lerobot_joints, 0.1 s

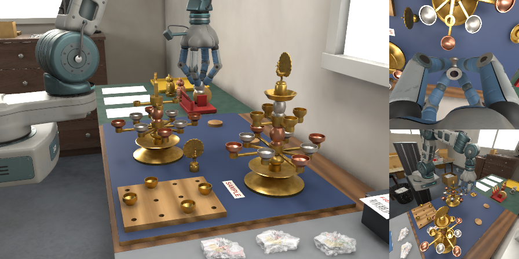R joints -12 -11 17 98 0 65 -32, 580 184 232, 1 0 -100, 58 82 1, 20, tips 0 -19 157, 20 0 156, 0 20 157, -20 0 157. Torso joints 586. Base. Camera 270 -872 460, 25 91 -33, 96 -27 0
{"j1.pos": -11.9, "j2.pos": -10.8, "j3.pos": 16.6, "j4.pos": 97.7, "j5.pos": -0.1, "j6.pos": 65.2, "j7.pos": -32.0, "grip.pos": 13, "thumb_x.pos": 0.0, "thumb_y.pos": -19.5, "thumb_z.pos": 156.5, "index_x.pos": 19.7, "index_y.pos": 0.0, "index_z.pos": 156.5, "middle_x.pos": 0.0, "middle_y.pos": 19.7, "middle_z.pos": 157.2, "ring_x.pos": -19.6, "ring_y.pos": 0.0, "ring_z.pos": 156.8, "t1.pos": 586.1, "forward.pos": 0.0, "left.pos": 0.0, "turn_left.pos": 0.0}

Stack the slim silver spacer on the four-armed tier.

{"j1.pos": -12.3, "j2.pos": -11.5, "j3.pos": 8.2, "j4.pos": 99.3, "j5.pos": -0.3, "j6.pos": 72.5, "j7.pos": -30.8, "grip.pos": 3, "thumb_x.pos": 0.0, "thumb_y.pos": -11.7, "thumb_z.pos": 153.0, "index_x.pos": 7.2, "index_y.pos": 0.0, "index_z.pos": 150.0, "middle_x.pos": 0.0, "middle_y.pos": 5.7, "middle_z.pos": 150.1, "ring_x.pos": -6.4, "ring_y.pos": 0.0, "ring_z.pos": 150.0, "t1.pos": 586.1, "forward.pos": 0.1, "left.pos": 0.0, "turn_left.pos": 0.0}
